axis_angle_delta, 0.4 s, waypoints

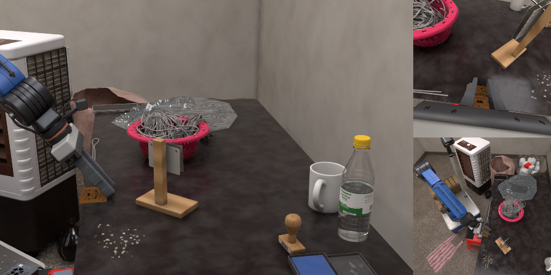R 868 134 17, 41 41 -81, 71 -71 0, 28. Camera 1749 -672 564, -55 76 -34, 81 59 0

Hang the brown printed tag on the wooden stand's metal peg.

position: -0.6 -0.5 -0.1; rotation: -0.84 0.54 0.07 0.3
